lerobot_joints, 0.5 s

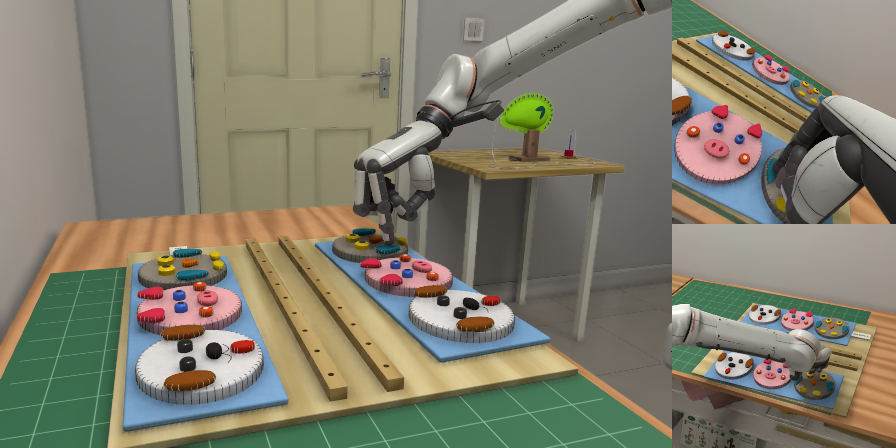R joints 49 16 103 36 57 -95, 548 -331 59, 9 13 -99, 100 3 9, 0, tips 30 63 114, 24 69 177, 9 62 105, -14 57 94, -32 55 85. Torso joints 269. Base. Camera 909 497 321, -30 -92 -26, -95 31 1
{"j1.pos": 49.4, "j2.pos": 16.1, "j3.pos": 103.1, "j4.pos": 35.8, "j5.pos": 57.3, "j6.pos": -95.2, "grip.pos": 0, "thumb_x.pos": 29.7, "thumb_y.pos": 62.6, "thumb_z.pos": 113.9, "index_x.pos": 24.2, "index_y.pos": 68.8, "index_z.pos": 177.1, "middle_x.pos": 8.6, "middle_y.pos": 61.5, "middle_z.pos": 105.1, "ring_x.pos": -14.5, "ring_y.pos": 56.7, "ring_z.pos": 93.6, "little_x.pos": -31.8, "little_y.pos": 55.3, "little_z.pos": 84.6, "t1.pos": 269.3, "forward.pos": 0.0, "left.pos": 0.0, "turn_left.pos": 0.0}

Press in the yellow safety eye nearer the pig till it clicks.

{"j1.pos": 48.7, "j2.pos": 21.4, "j3.pos": 94.4, "j4.pos": 32.6, "j5.pos": 59.3, "j6.pos": -91.7, "grip.pos": 0, "thumb_x.pos": 30.1, "thumb_y.pos": 63.2, "thumb_z.pos": 114.6, "index_x.pos": 24.2, "index_y.pos": 68.2, "index_z.pos": 177.3, "middle_x.pos": 8.7, "middle_y.pos": 61.5, "middle_z.pos": 105.1, "ring_x.pos": -14.5, "ring_y.pos": 56.7, "ring_z.pos": 93.5, "little_x.pos": -31.8, "little_y.pos": 55.3, "little_z.pos": 84.6, "t1.pos": 270.1, "forward.pos": 0.1, "left.pos": 0.0, "turn_left.pos": 0.0}
